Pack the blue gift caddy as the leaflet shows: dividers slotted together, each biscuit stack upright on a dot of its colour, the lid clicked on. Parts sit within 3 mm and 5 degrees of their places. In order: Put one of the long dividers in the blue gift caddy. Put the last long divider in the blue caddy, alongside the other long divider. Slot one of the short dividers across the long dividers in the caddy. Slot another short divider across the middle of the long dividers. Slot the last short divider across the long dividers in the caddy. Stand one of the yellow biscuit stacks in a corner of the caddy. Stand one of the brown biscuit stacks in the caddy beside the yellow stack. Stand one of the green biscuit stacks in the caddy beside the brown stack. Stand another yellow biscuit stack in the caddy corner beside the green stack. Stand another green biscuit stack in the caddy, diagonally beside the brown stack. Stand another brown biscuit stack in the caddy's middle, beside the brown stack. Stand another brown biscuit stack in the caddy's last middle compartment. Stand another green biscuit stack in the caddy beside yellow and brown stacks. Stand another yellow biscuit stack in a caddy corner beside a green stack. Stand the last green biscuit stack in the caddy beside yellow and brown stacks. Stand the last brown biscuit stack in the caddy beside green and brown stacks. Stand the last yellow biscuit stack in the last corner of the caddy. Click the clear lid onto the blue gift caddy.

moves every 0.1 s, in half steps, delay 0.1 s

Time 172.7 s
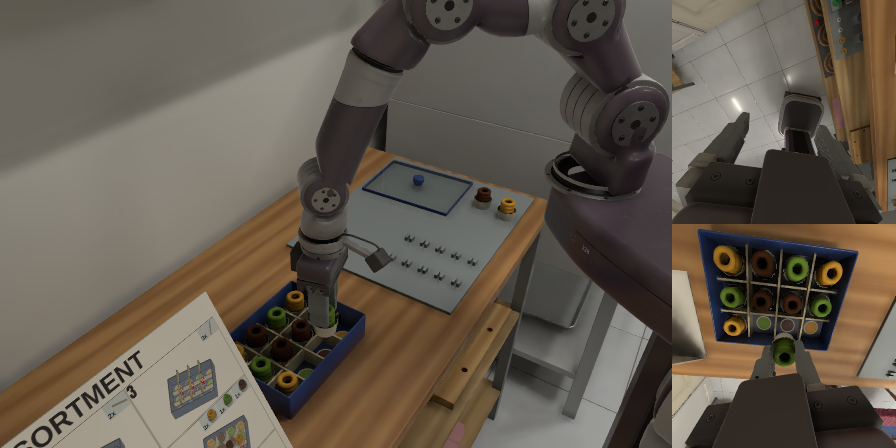C535 R495660408500600501530499595030e529544412 L553623290501600500459500591094e592513314

R477512469
R489506485
hold
hold
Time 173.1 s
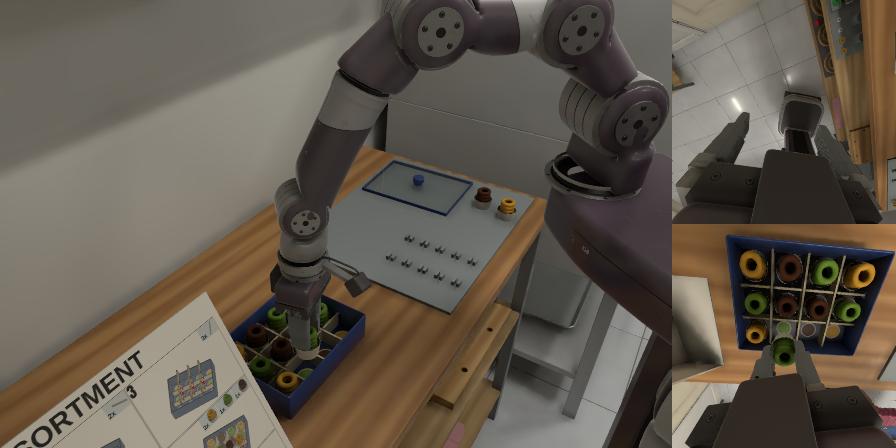C535 R490663402500600500532500595030e527547409 L553623290501600500459500591094e592513314

hold
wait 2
R501500501
hold
hold
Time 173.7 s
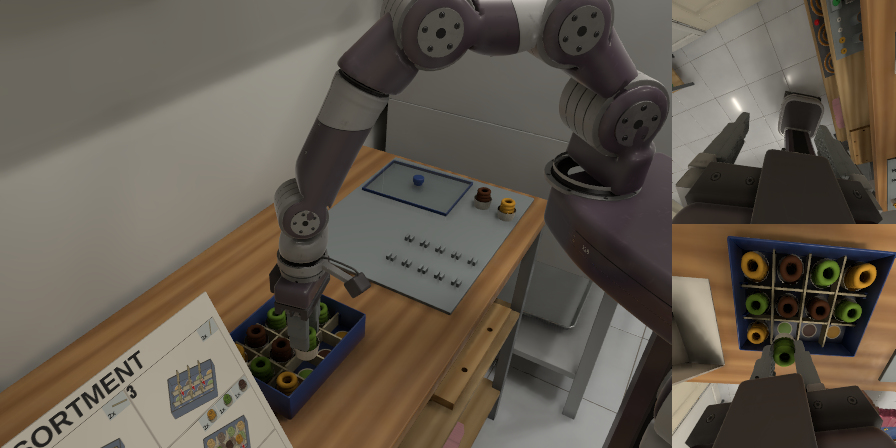C535 R490663402500600500532500595030e527547409 L553623290501600500459500591094e592513314

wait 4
R501504501
R501514501
R503530503
R501542501
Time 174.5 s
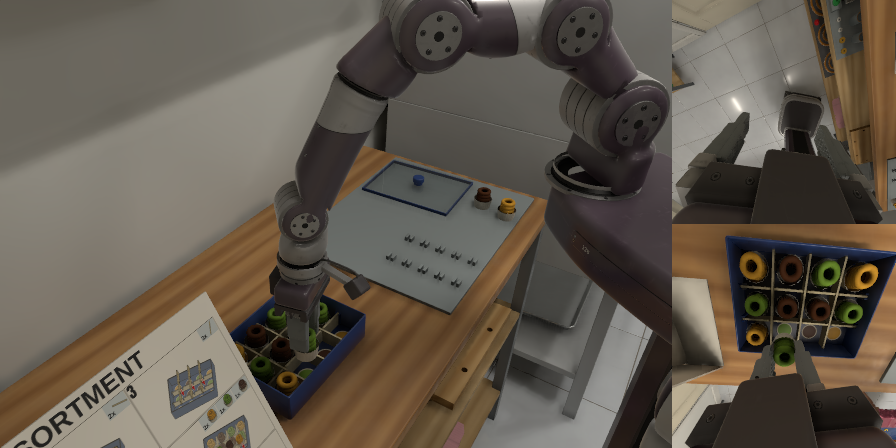C535 R490665403500600500532500595030e526550409 L553623290501600500459500591094e592513314

R501546501
R503542500
R503534500
R503524500
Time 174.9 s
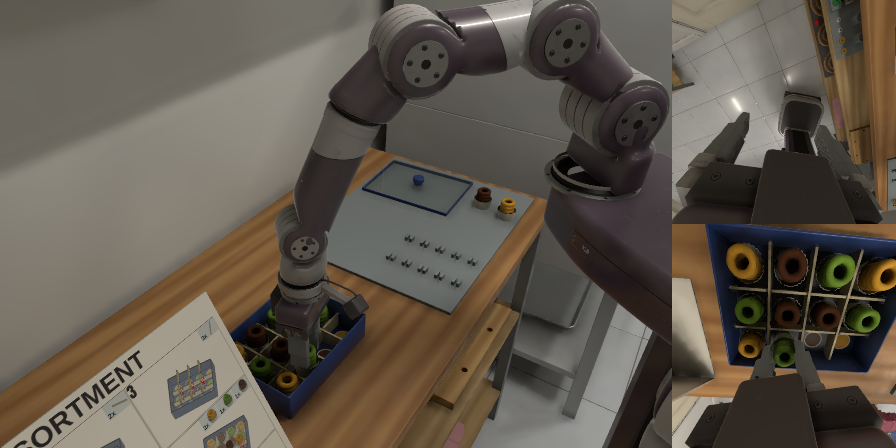C535 R490675403500600500532500595030e524558409 L552623290501600500459500591094e592513314

hold
hold
R503500500
hold
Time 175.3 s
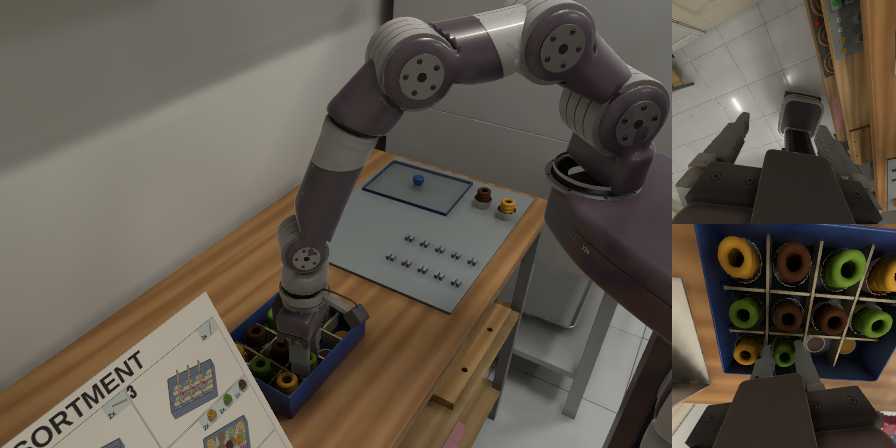C535 R490677403500600500532500595030e523559409 L553623290501600500459500591094e592513314

R501500501500500500510
R501500501500500500506
hold
hold
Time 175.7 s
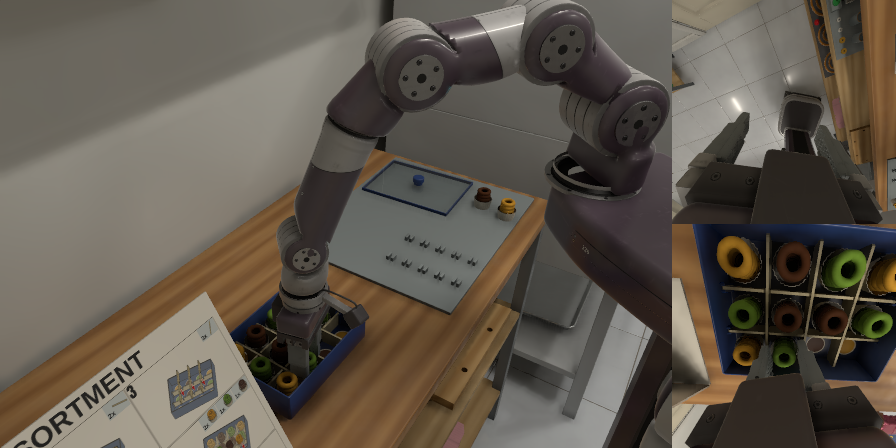C535 R490677403500600500532500595036e523559409 L553623290501600500459500591094e592513314

R503498500
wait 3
R501466501
R504436504500500500510
R519434523500502500500
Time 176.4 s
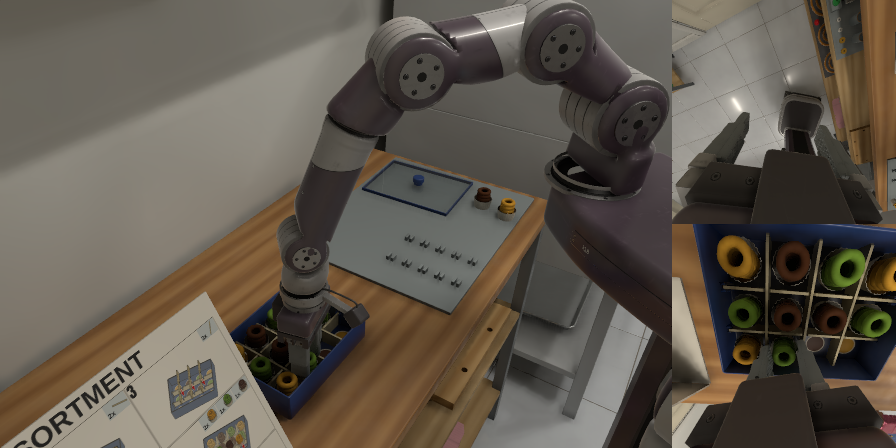C535 R490673403500600500532500595036e525553409 L552623290501600500459500591094e592513314

R539454548500504500500
R554474570500506500500
R564488583500506500500
R569496589501506499500
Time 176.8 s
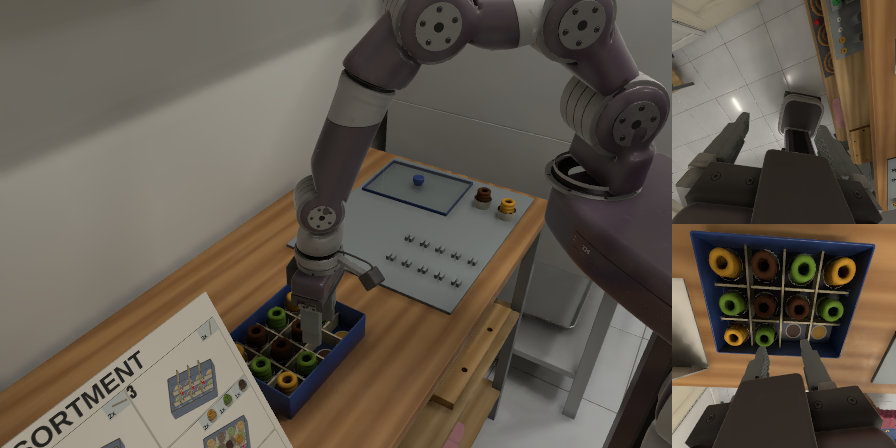C535 R499665414499600500535500594046e529544418 L553623290501600501459500591094e592513314

R570498590501506499500
R569498589501506499500
R570498590501506499500
R570498590501506499500
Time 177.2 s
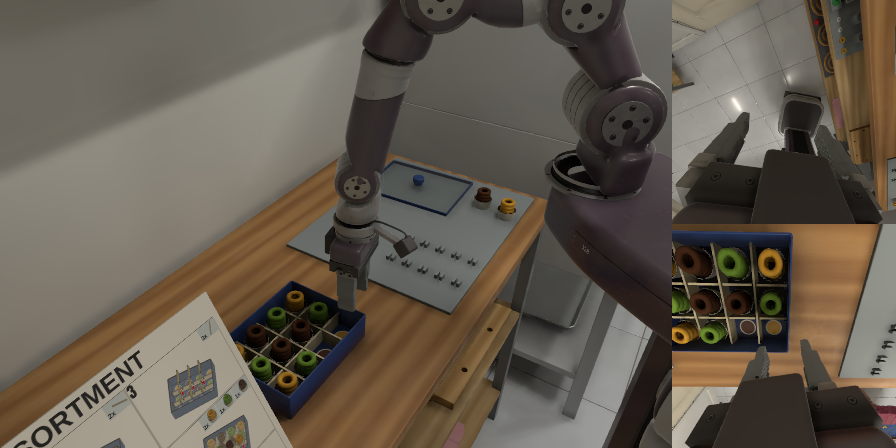C535 R511665430500600500539500592046e533541428 L553623290501600501459500591094e592513314

R570498590501506499500
R570498590501506499500
R570498590500506500500
R570498590500506500500e555500571 Le499500499
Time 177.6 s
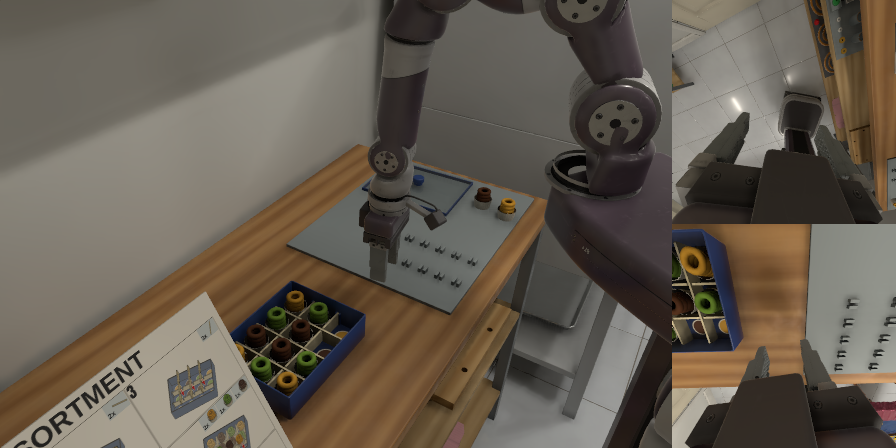C535 R527665450500600500543500590046e540539447 L553623290501600501459500591094e592513314

R569498592500508500500e563500567
R570498590503508500500e558500569
R572498589503506500500e556500569
R572498589501506499500e558502566
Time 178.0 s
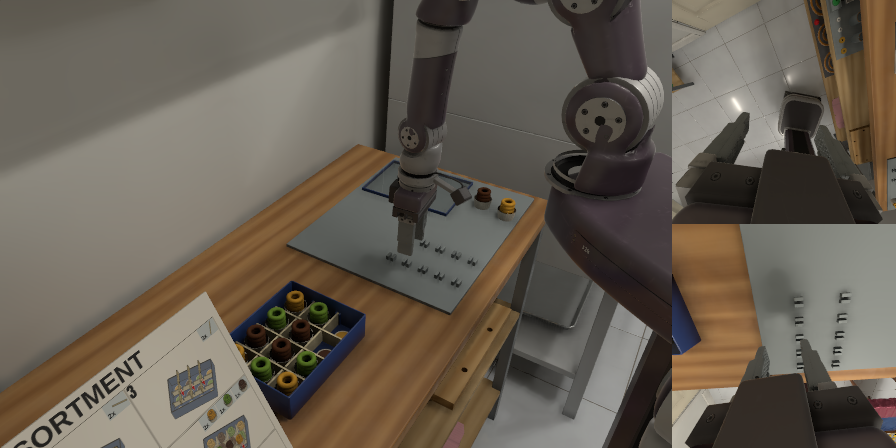C535 R542665468500600500547500588046e552539462 L553623290501600501459500591094e592513314

R572498592500506500500e564502560
R572498592501506499500e565504555
R573498590501506499500e565508552
R573498590501506499500e562510546 Le501498501
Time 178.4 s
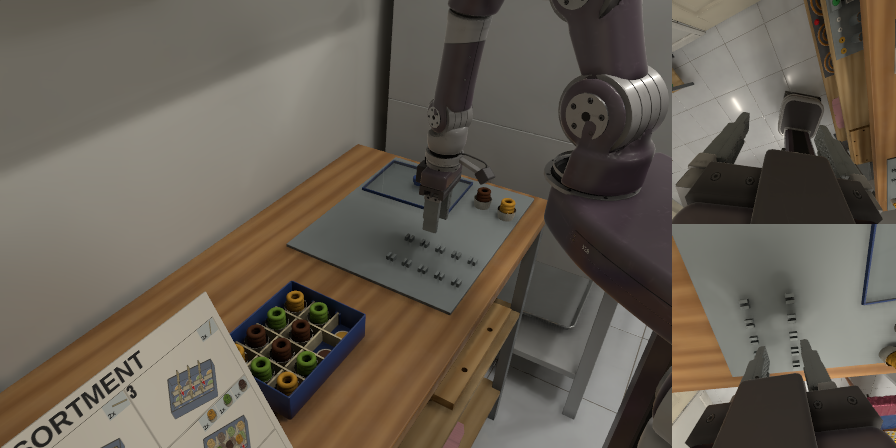C535 R556665487499600499551501586046e566540474 L553623290501600500459500591094e592513314

R572498592503506500500
R572498589503506497500
R572498589503506497500
R572500589503508497500
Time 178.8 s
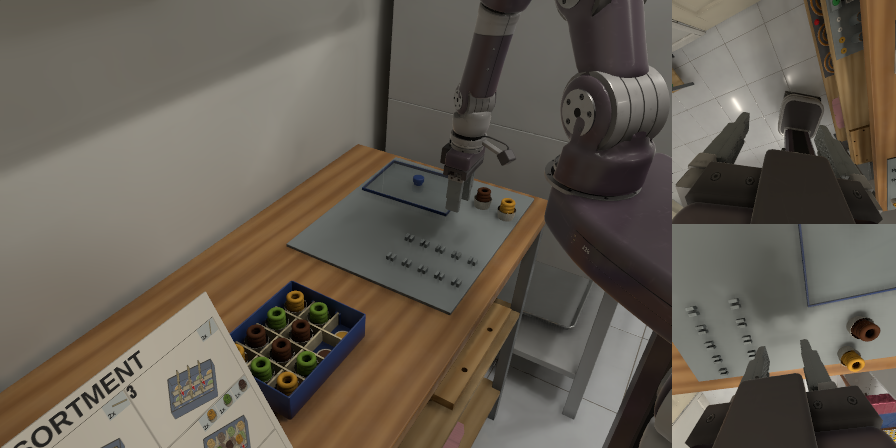C535 R568665503499600499554501584046e575542481 L553623290501600500459500591094e592513314

R570504587501508499500
R562508579501506499500
R551512564501506499500
R538514547
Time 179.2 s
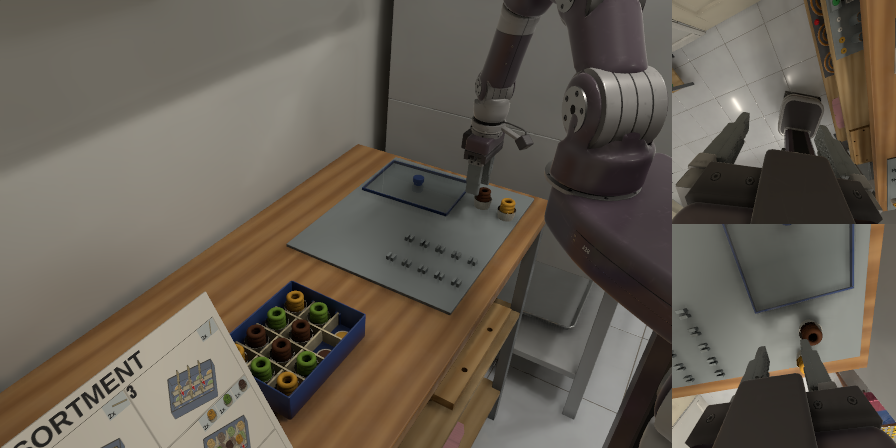C535 R583667522499600499558501581046e587550489 L553623290501600500459500591094e592513314

R524512529501504499500
R514506515
hold
R503498500503500500500
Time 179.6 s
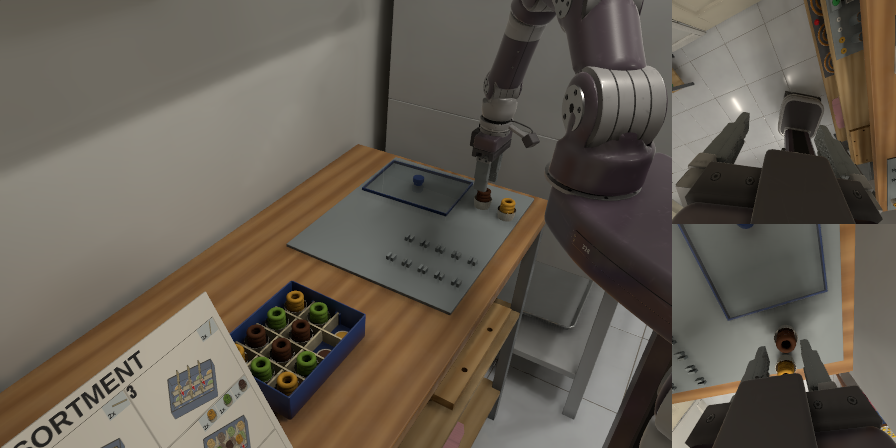C535 R588669528500600499560501580046e589553491 L553623290501600500459500591094e592513314

hold
hold
hold
hold
R500498497
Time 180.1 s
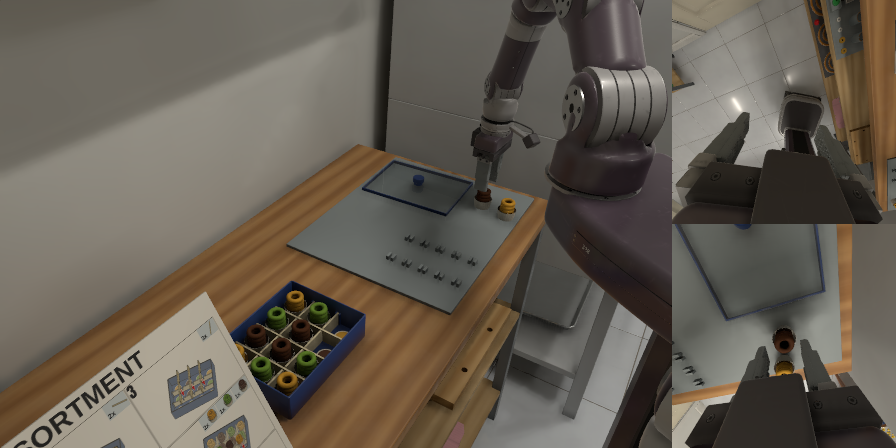C535 R588669528500600500560500580046e589553491 L553623291501600500459500591094e592513314

R499498496
hold
hold
hold
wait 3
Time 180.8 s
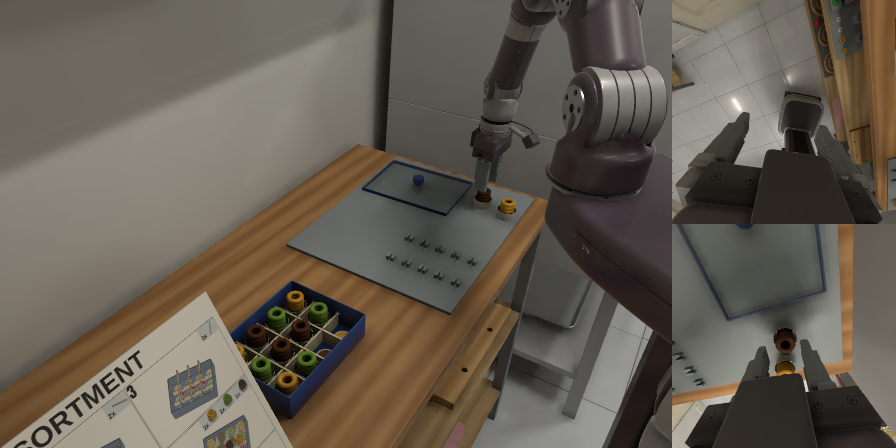C535 R588669528500600500560500580046e589553491 L553623290501600500459500591094e592513314

R501508501
R503518503
R501526501
R500526500
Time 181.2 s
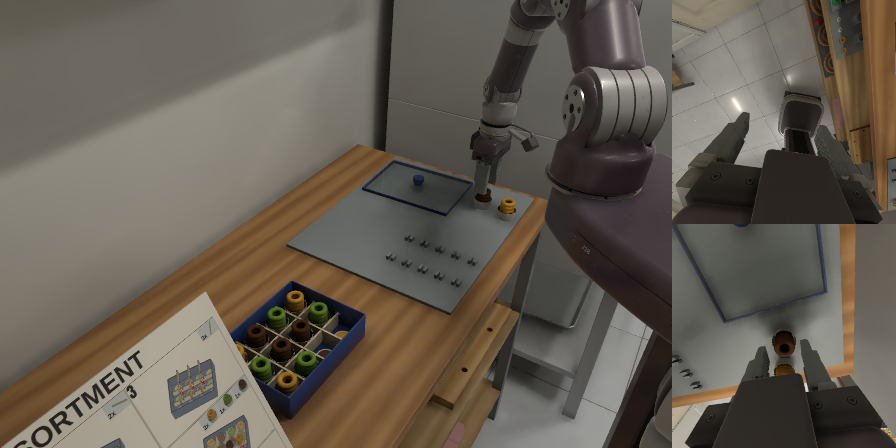C535 R588673528500600500560500580046e589556492 L553623290501600500459500591094e592513314

R501520499
R501512499
R501504499
hold
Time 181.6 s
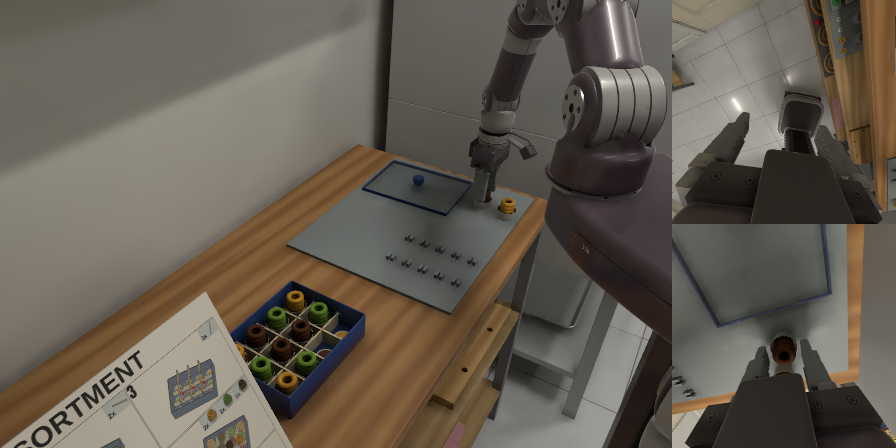C535 R588676528500600500560500580046e589559493 L553623290501600500459500591094e592513314

hold
R501498499500500500480
hold
hold
hold
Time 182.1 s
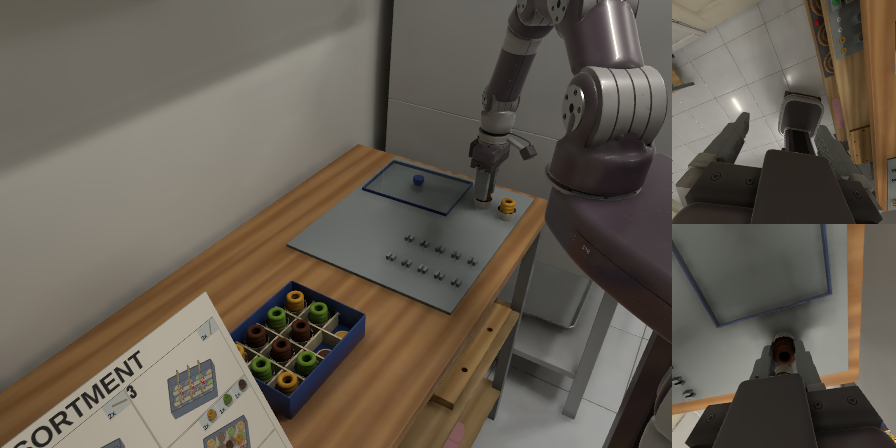C535 R588676528500600500560500580030e589559493 L553623290501600500459500591094e592513314

hold
R500498497500500500494
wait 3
R501484499
R501468499
